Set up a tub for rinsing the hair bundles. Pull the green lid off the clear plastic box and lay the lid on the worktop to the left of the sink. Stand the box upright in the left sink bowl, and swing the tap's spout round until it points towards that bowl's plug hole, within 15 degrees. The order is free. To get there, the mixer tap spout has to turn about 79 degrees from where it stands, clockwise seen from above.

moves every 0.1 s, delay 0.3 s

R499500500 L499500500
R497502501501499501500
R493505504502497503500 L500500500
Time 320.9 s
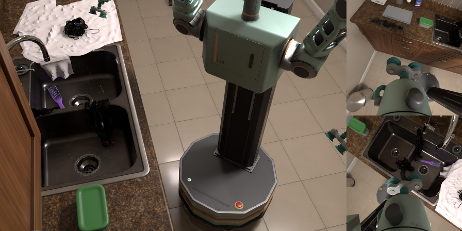C548 R427714571473586458414498551040e501645561 L605705407432570478472503596040e625648484

R488510508503493507500
R482514510505490510500
R478517512506489511500
R476518513506489512500
R476519513506488512500
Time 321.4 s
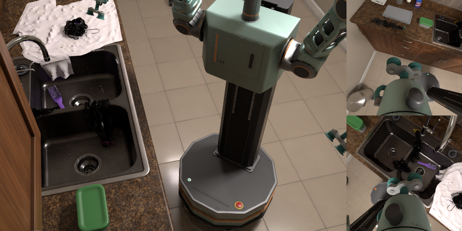C548 R423717573470586459411490545040e498646561 L605705407432570478472503596040e625648484

R476518513507488512500e472509501
R476518514507488513500e472510502
R476518513507488513500
R476519513507488513500
R477519513506488512500
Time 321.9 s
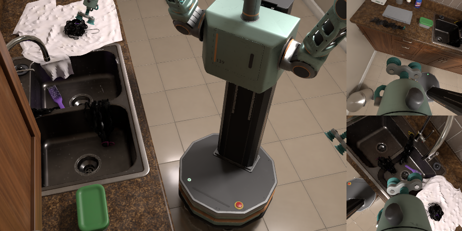C548 R410727580460583462408466521040e484649562 L605705407432570478472503596040e625648484

R477518513506488512500
R476518514506488513500
R476518514507488513500
R476518513507488513500e474516514
R475519512506488513500
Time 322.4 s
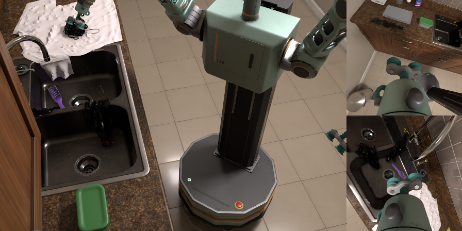C548 R397737587451578461417445495040e470655568 L604705407432570478472503596040e625648484

R474520511506488512500
R470522506506489512500
R464524499506490511500
R460525489504493508500
R460523478502496505500
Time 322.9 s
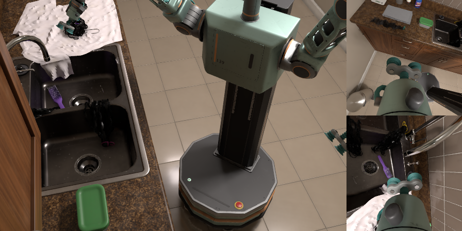C548 R383747594443571458435430470040e456663578 L604705407432570478472503596040e625648484

R465519472
R473514472e488518485
R484509474e494511483
R494505476
R499501483500500500500
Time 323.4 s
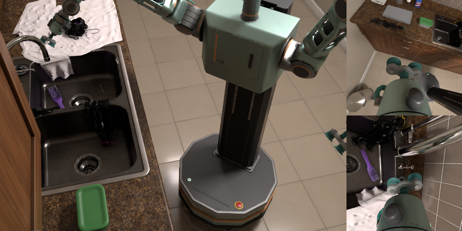C548 R363759585440567456446425461040e444676580 L604705407432570478472503596040e625648484

hold
hold
hold
R501500499
R506500494500502500500
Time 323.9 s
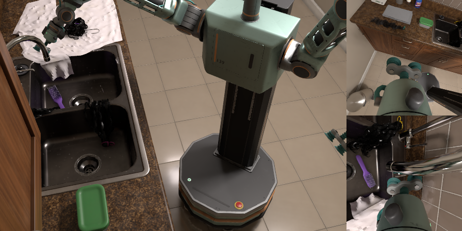C548 R360761576440567456446426461040e442679574 L605706407432570478472503596040e625648484

R513500489501503500500
R520499484501506500500
R526499480500508500500
R528499477500509500500
R528499474500511500500
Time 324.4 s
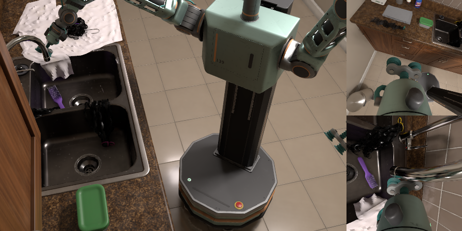C548 R364761573438567459445426462040e444677571 L604705407432570478472503596040e625648484

R527500472500511500500e530493455
R525500470501511500500
R522501468501511499500
R520500466500511499500
R517500466500511500500
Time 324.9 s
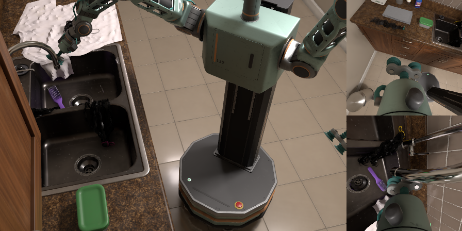C548 R378761560431566470439425474040e457671552 L604705407432570477472503596040e625648484

R514500465500512500500
R512501463501512500500
R509500462501511500500
R506500461500511500500
R503500462500511500500e522508484
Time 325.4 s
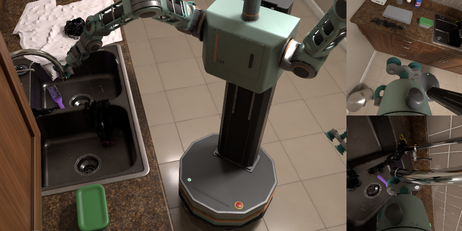C548 R388761542427567485434426487040e477673529 L604705407432570477472503596040e625648484

R500501462501511500500e512502494
R497500462500511501500e503499500
R494500464500511501500e495501501
R493500466500510500500e490502502
R493500471500509500500e488504502
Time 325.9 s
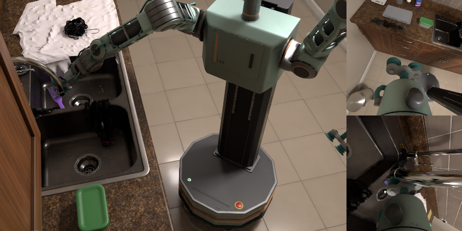C548 R390761521426567501433426500040e490678517 L605706407432570478472503596040e625648484

R494501479500507500500e488505501
R496500489e493503500
Re497501500
R500500500
hold
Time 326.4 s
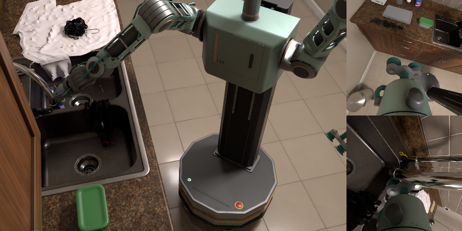C548 R386761506427567513434426511040e486679518 L604705407432570478472503596040e625648484

R502499500
R511497501503498500500
R522495502506495499500e516488503
R535493500508491499500e518480509
R542492496511488499500e519477513
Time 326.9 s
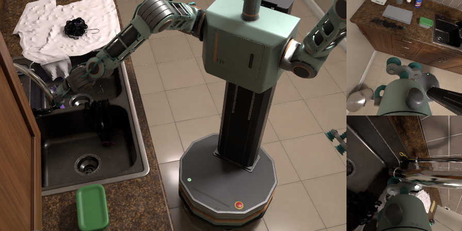C548 R387761506427567512434426511040e485679518 L604705407432570478472503596040e625648484

R539493491512487500500e516482511
R532497484512486500500e512488507
R525500478512485501500e506494504
R519502475511484501500e501498502 L497501500
R515503473510484501500e500502498 L492506503500500501500e499498504
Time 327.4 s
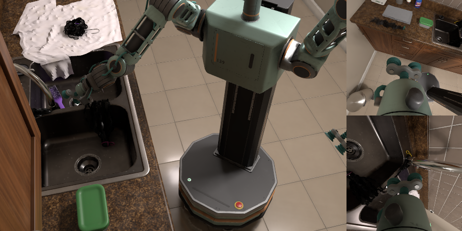C548 R406757503425565510434427484040e495670522 L605705407432570478472503596040e625648484

R512504471510484502500e498505496 L484514507499500503500e498497506
R511505469510483502500e497507494 L475522511499500504500
R509505468510483502500e496507494 L467529513499500505500
R508505468509483502500e497508494 L462532514499500505500
R509506468509484502500e500509493 L461533515499500506500
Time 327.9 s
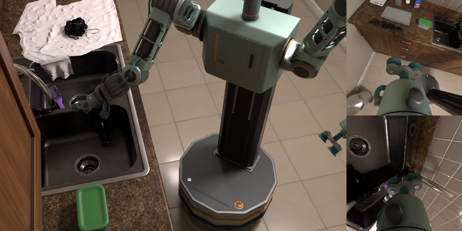C548 R415759489422562500446432451040e496670522 L600710409430568477472503596040e624648485

R510504469509484503500e497508494 L462533515499500506500
R510503469510483503500e497508494 L463533515498500506500
R510504469510483502500e499508494 L463533515498500506500
R509505468509483502500e496509495 L462533515499500506500
R509505468509483502500e497509494 L462533515499501506500
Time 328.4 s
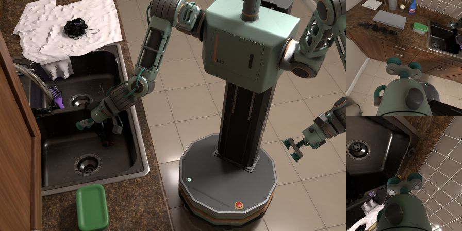C548 R420761471421560487468441426040e495674519 L580727417423560476472502596040e612649483

R509505469509484502500 L462533516499501506500
R510505469510484502500 L462533516499500507500
R511504469510483502500e496510494 L463533515499500507500
R510504468509483502500e494510495 L463533515499500506500e488526472
R508504469509483502500e499511493 L462533515498500506500e493528470
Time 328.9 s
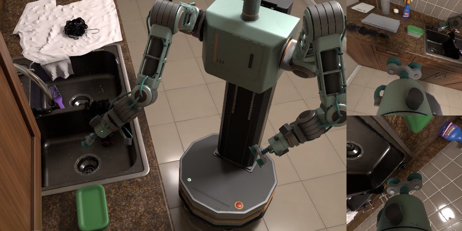C548 R425764454424560474495456410040e494679515 L559745425417550475472501596040e602656474

R510505469509483502500e500512492 L461533515498500507500
R511504468509483502500e495513494 L462534514499500507500
R510505468509483502500e496515493 L462535512499500508500
R508505469509483502500e500516492 L462535510498500509500e494553466
R509504469510483502500e502517491 L465534506497500510500e502558465
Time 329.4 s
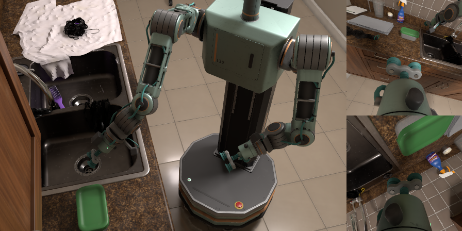C548 R430766437432563463525473407040e494685511 L538763433412539474472501596040e594670459

R511505468510484502500 L470532502497500510500e508562467
R508508468509484502500 L473530500497500511500e514565470
R504513469508485502500 L474529498497500511500e515567476
R498518473506489502500 L474529496496500512500e511569483
R494521478503493501500 L475528494496500512500e508570491
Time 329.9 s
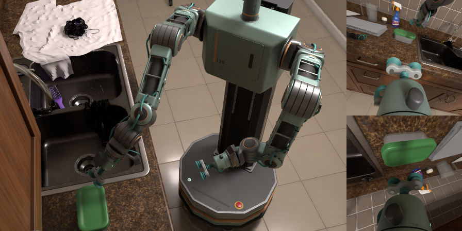C548 R435769420441568456553492416040e494695506 L520782437407523473472500596040e590699442

R492521483501496500500 L481524494497500510500e507558497
R492517489500498500500 L487517495497500508500e507543500
R495510495 L494509498e504525501
Le503509500
L500499500
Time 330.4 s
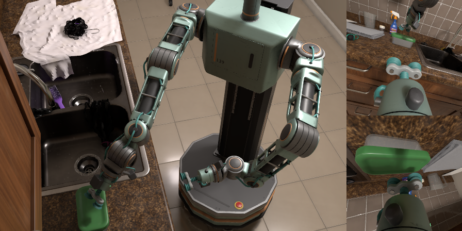C548 R433779407447571454566500425040e491715501 L507796435404503471471499596040e595734435

hold
L500499499
hold
hold
L500499499
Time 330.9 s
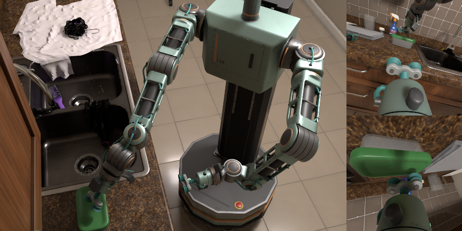C548 R432780407447571453566499425040e490721501 L506797435404500471471500596040e596740435

hold
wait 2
R500501500
R500503500
R500505500
R500506500
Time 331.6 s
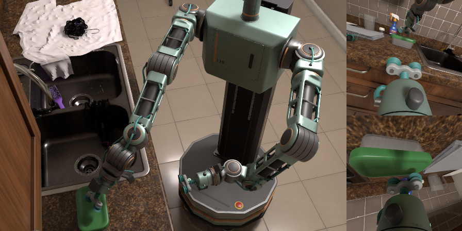C548 R432780406447571453566499425040e490721501 L506797434404500472472500596040e596740435

R500506500
R500505500
R501505501
R501506501
R500506500
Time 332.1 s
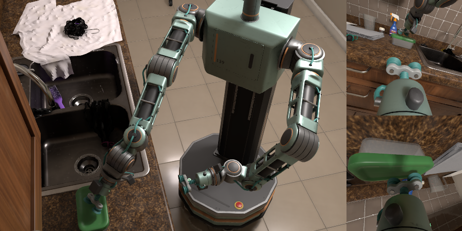C548 R432783406447571453566499425040e490723501 L506797434404500472472500596040e596740435

R500506500
R500505500
R500505500
R500506501
R500500500
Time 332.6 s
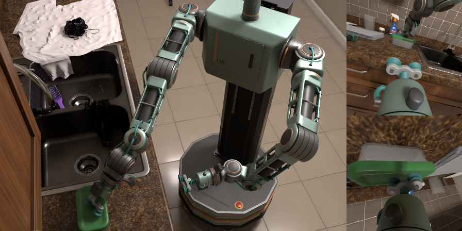C548 R432786406447571453566499425040e489725500 L506797434404500471471500596040e596740435

hold
hold
hold
R500500501
hold
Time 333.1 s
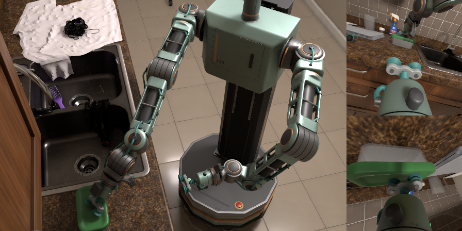C548 R432786406447571453566499425040e489726500 L506797434404500471471500596040e596740435

hold
R504502502502499498500
R511504504505499495500
R517505506507500493500
R521505507507500493500
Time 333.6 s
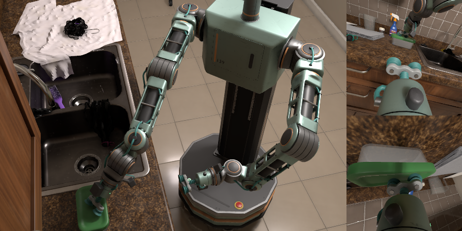C548 R432787407447571453566500425040e489726500 L506797434404500472472500596040e596740435

R523505508507500492500
R525505510507500492500
R528505510508500492500
R529505511508499492500
R530505511507500492500
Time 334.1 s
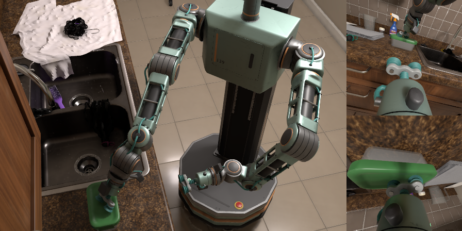C548 R442788410457582462566500425040e491721500 L506797434404500472472500596040e596740435

R530504511507500492500
R530504511507500492500
R530504511507500492500
R530503511507500492500
R528504511508500492500
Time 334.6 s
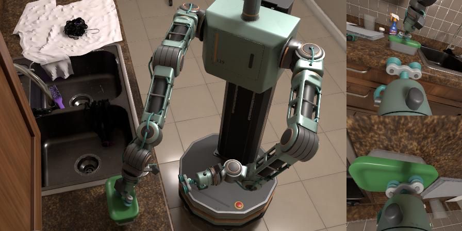C548 R457789416470591473566500425040e495713501 L506797434404500472472500596040e596740435

R526503510508500492500
R524503509507500493500
R521503507507500493500
R518503506507500492500
R512503505505500494500
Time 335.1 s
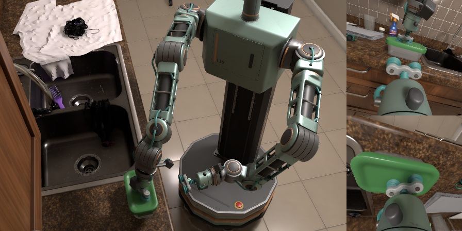C548 R472790421483597485566500425040e497708501 L506797434404500472472500596040e596740435

R505502502
hold
hold
L490502497500501500500
R500502500 L479504494500503500500
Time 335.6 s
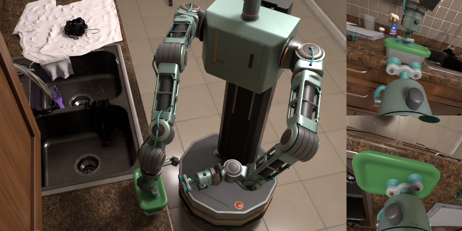C548 R478791424492599493566500425040e498709501 L506797434404500472472500596040e596740435

L469506492500504500500
L466507491500504500460
R499502500 L472505493
L481502496500501500500
R500502500 L487501497
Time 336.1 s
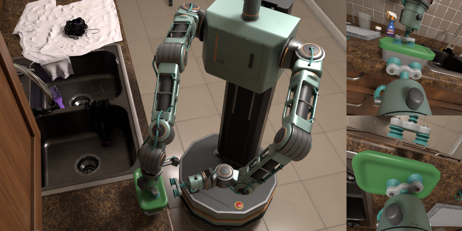C548 R478791424492599493566500425040e498709501 L496799432403500476476500597040e591741436

L488501497
L489500497
R499503500 L489499497
R499503500 L492499499
hold
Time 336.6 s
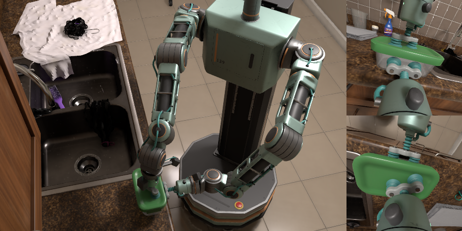C548 R478791424492599493566500425040e498709501 L487800429403499477477500597000e585744439

R501502500500499500500
hold
R501501500
R501492501500500500500
R500481505500501500500 L497498501
R496477519501506499500 L496492507500502499500
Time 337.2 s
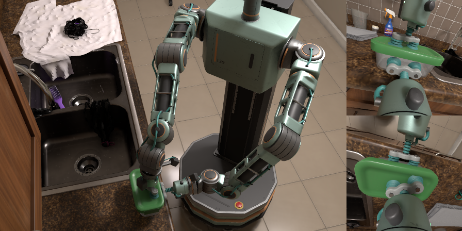C548 R478791424492599493566500425040e497709501 L485800429403499477477500597000e584745440

R493478536501511498500 L497486515500503499500
R490485548501515498500 L496489529500504500500
R489492554502517497500 L494495541500505500500
R488497556502518497500 L493500548500506500500
R488498555502517497500 L492500549500507500500
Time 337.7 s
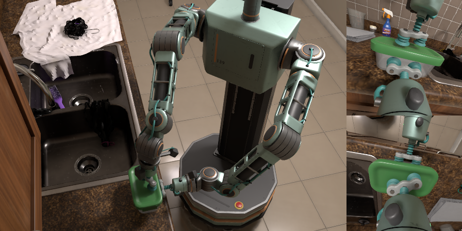C548 R477783431493600494559499420040e494696506 L484797432402500479479500598000e583742439

R488498554502517496500 L492501549500507500500
R489498551502517496500 L493500548500506500500
R492504538502513498500 L495501543500506500500e485502509
R496510523502508499500 L496502536500505500500e486502509
R498509510 L497507523500503500500
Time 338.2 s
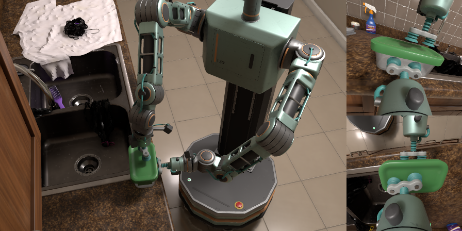C548 R471781460498600498532499405040e480678522 L481796456401500490490500599000e577741442

R498504503 L498510511500502500500
R499501501 L499508505
hold
hold
hold
